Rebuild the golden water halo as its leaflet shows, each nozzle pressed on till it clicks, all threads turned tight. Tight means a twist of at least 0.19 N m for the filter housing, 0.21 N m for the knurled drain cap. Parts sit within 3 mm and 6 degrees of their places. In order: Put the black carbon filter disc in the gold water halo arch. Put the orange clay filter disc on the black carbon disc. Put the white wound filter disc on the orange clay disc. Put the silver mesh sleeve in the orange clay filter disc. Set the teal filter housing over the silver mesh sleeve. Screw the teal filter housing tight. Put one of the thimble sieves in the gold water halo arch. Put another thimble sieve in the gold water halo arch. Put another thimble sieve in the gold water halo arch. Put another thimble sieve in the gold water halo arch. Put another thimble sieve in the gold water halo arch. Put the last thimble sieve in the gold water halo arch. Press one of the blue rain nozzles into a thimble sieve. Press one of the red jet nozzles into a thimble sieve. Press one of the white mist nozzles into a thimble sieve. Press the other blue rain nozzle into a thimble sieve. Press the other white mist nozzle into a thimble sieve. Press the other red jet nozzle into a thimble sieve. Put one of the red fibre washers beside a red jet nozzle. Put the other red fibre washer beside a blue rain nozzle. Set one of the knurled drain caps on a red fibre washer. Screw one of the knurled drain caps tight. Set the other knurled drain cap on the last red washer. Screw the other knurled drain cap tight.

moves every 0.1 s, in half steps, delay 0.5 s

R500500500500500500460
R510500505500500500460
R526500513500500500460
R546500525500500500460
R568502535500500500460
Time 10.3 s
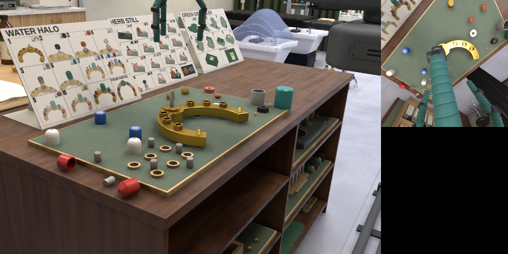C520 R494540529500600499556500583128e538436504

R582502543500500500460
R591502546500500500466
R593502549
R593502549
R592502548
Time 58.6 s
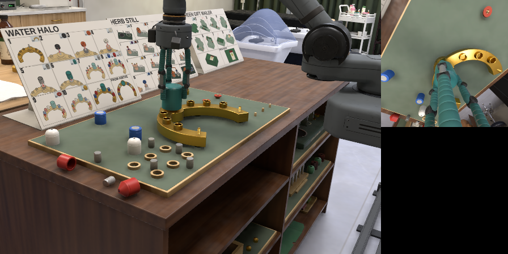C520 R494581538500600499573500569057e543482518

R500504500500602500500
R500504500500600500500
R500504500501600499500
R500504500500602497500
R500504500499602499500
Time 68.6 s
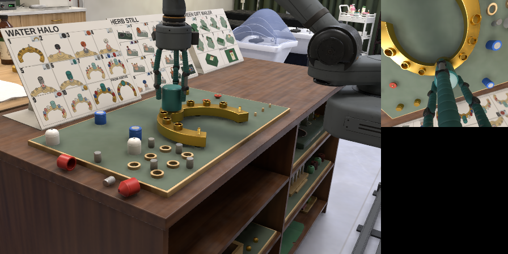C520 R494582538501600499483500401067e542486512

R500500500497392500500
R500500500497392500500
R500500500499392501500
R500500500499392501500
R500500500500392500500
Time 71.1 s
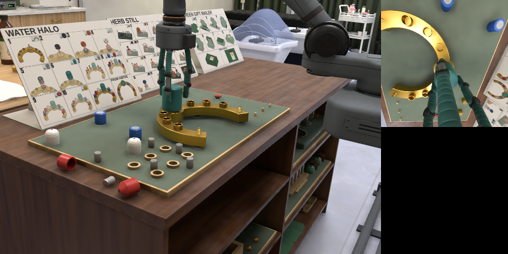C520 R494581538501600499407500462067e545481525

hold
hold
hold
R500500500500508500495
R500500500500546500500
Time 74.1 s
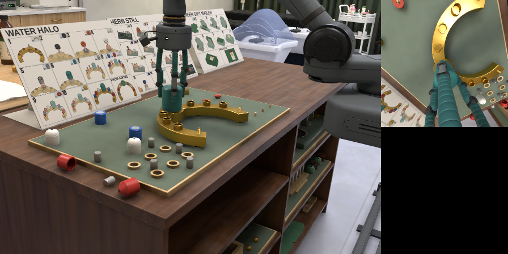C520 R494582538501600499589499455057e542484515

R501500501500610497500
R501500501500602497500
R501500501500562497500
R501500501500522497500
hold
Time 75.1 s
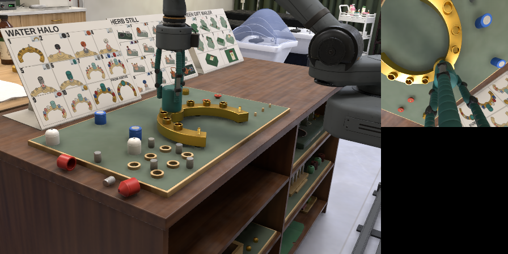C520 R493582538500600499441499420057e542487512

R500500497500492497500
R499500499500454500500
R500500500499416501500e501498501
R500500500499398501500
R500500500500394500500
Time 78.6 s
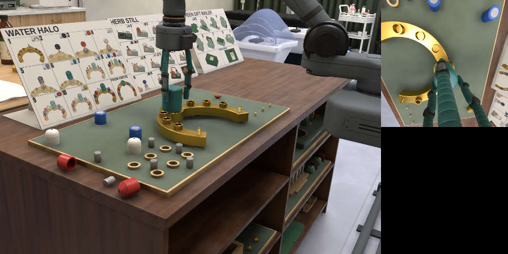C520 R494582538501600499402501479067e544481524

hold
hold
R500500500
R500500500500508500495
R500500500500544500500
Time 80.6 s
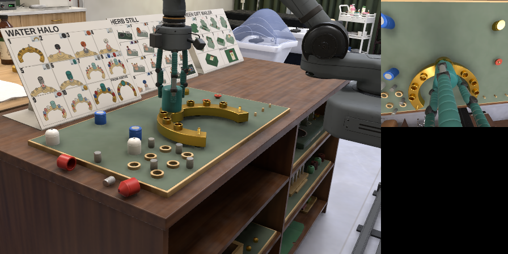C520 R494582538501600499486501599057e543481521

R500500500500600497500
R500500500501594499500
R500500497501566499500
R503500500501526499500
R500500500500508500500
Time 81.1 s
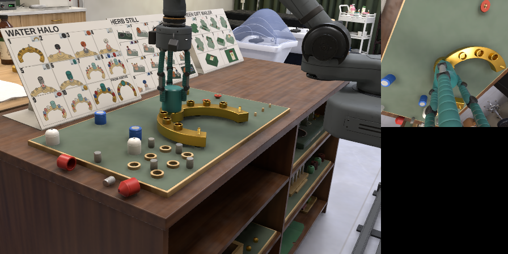C520 R494582538500600499572501570057e542482518

hold
R500500500500504500511
hold
hold
hold
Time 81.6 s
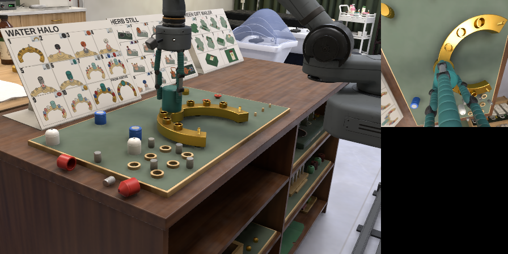C520 R494582538501600499600499506057e542483516

R500496500
R500482500
R500464500
R501454499
R501450499500498500478
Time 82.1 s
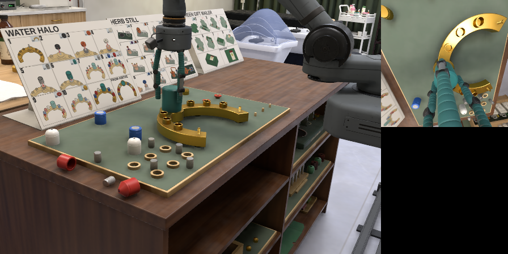C520 R494582538501600499600499504068e542483516

R500456486500492500500
R501466469500482500500
R501480449500472500500
R505494438499466499500
R503500434499464499500
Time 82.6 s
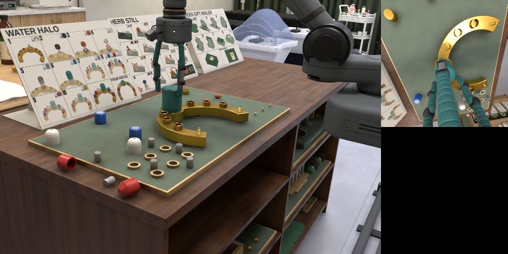C520 R494577538501600499600499504068e544481516

R503500434500462500500
R503500434500462500500
R503498434500464500500
R502500435500464500500
R503500434500464500500
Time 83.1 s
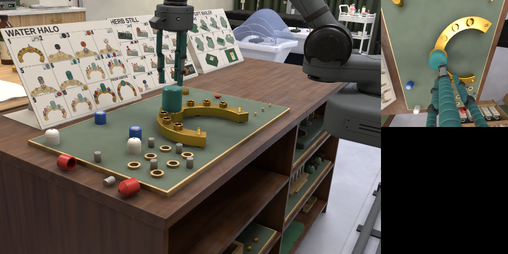C520 R494568530500600499598500520046e547476510

R503500434500464500500
R502498435499464501500
R503498439497464500500
R503500445499468499500
R501506458500478500500
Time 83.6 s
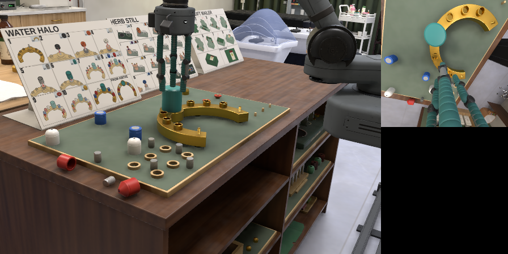C520 R495568510500600499583500556046e550473499

R501510472500486500500
hold
hold
hold
R500500500
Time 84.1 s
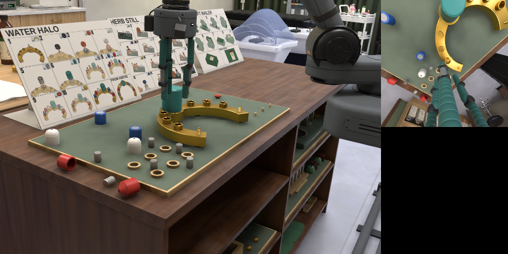C520 R496567493500600499559501580046e551472491

B500501500
B500507500
B500519500
B499533500
B498545500
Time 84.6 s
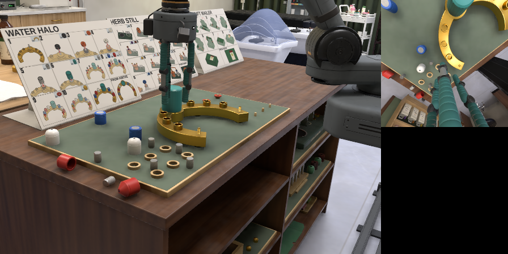C520 R496569489500600499554501584046e551472489

B499553499
B499559499
B498561499
B498560500
B499556500
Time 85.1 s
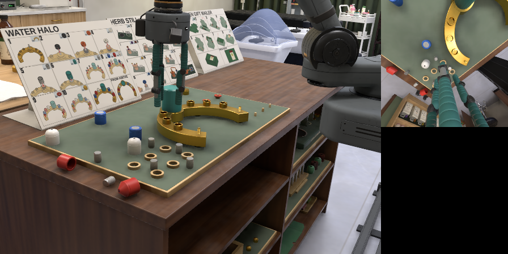C520 R491569481500600499554501584046e547472483

B499550500
B498540499
B499528499
B500514500
hold
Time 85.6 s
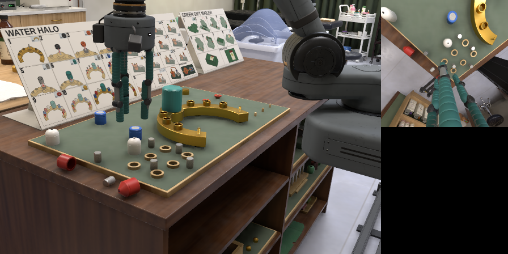C520 R473569453500600499554501584046e530472456

hold
hold
hold
hold
hold
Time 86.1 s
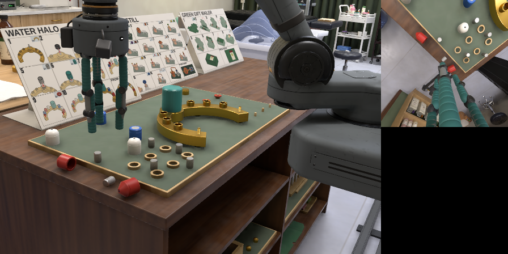C520 R464569439500600499555500584046e519472440

hold
R499518499
R500540497
R499562496
R499572496
R499564496500498500500
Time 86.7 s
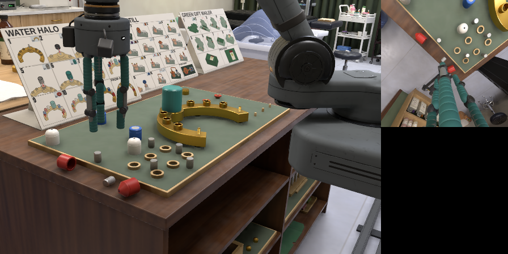C520 R465569440500600499555501584046e520472440

R500548497
R499530499
R500516500
R500506500
hold
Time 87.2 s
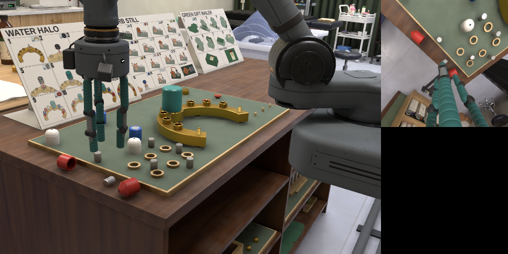C520 R465581439501600499555500584046e514476440

hold
R499516501500498500500
R499532501500494500500
R499540501
R499538501
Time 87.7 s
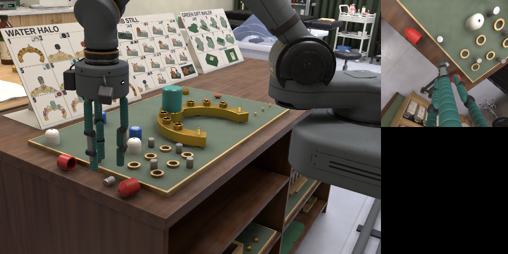C520 R464589439501600499554500584046e511479439

R500534500
R500528500
R500516500
hold
hold
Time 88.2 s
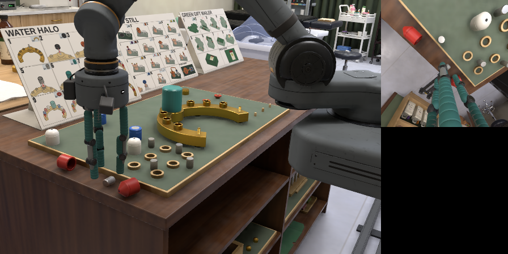C520 R464593439501600499552500586046e508481439

R500498500500500500472
R500500500
hold
hold
hold
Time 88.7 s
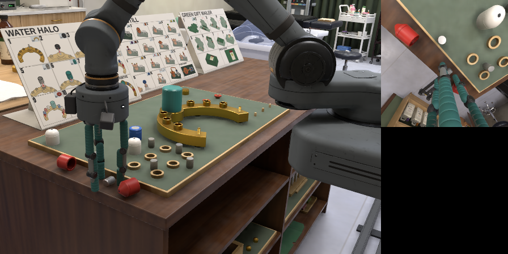C520 R464601439501600499552500585046e505484439

hold
hold
hold
R500482500
R501464501499500501500
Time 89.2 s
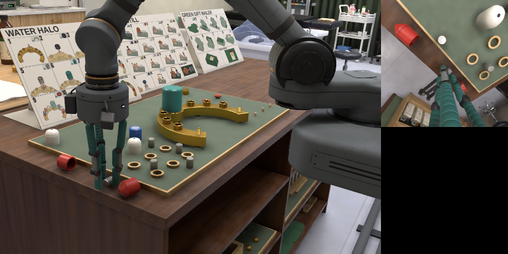C520 R464601439501600499552500585027e505484439

R512450516496502504500
R523446536491506508500
R538460561483508514500
R550478576477510519500
R554486584475512521500
R556484585477514519500
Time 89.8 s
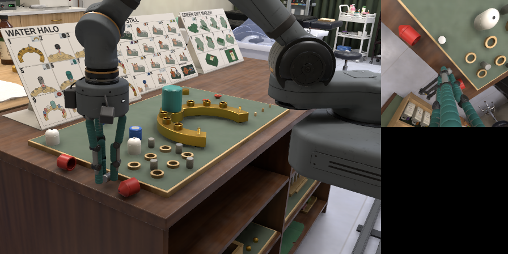C520 R464598439501600499552501586020e507482440

R556484582477514519500
R556486582475512521500
R554486584475512521500
R553484585475512521500
R554484584477510522500
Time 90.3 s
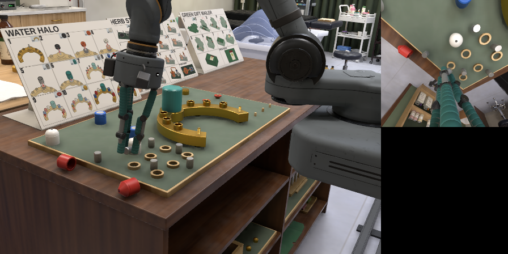C520 R475587456485597484557522579020e524470457

R556484582477510522500
R554484584475512521500
R554484584475512521500
R556486582477512522500
R554492581478512521500
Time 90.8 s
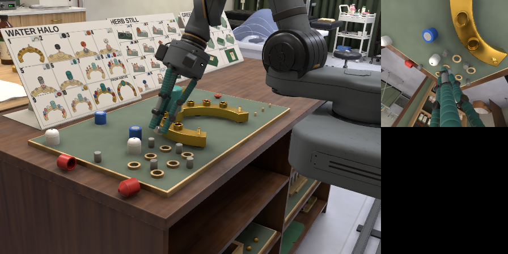C520 R490583479463587467559550563020e540468482

R542524565483510516500
R527556543488506511500
R511566520
R503558506
R501540499
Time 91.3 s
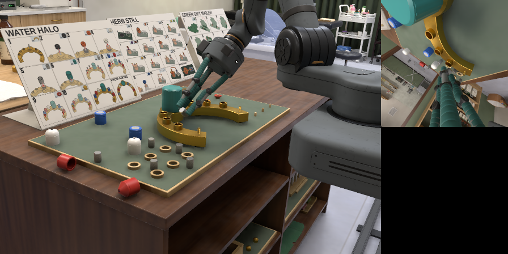C520 R503578499444570456553572545020e556474512

R500522500501502499500
hold
hold
hold
R496506501
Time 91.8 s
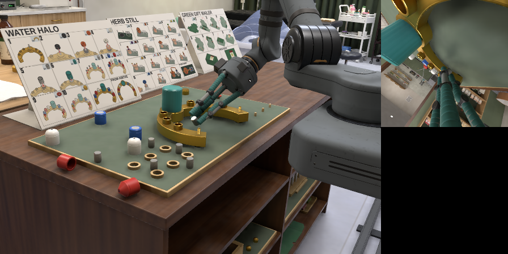C520 R512590512433557451547582532020e564490534

R493512501
R496510501499498501500
R501506501
R504504504
R505504506
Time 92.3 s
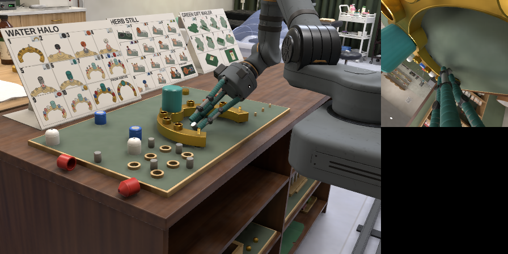C520 R512593512433557452547582532020e563492535

R505506506
R505506506
R504504504
R503504503501500499513
R503502503
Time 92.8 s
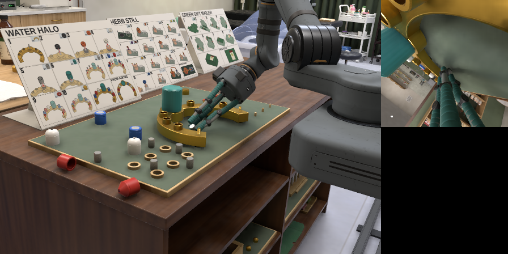C520 R511594512433556451546583532020e563495537

hold
hold
hold
hold
hold
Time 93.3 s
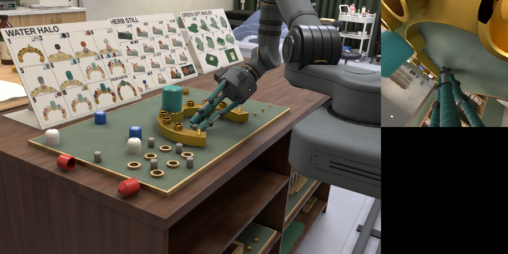C520 R512595513433556451546583532020e564495537

R499500499503500494500
R499498499506500489500
R499496499512500483500
R499498499516500479500
R497498497518500475500
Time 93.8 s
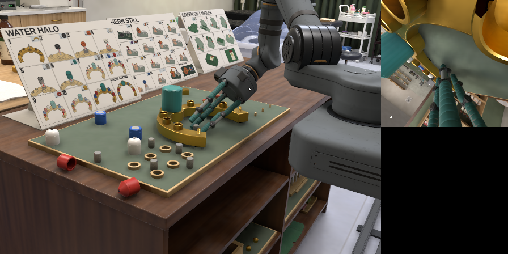C520 R512595514433557452547582532034e564495537

R499498499519500471500
R497496500521500469500
R497496497521498472500
R497498497521498472500
R499500499519500471500
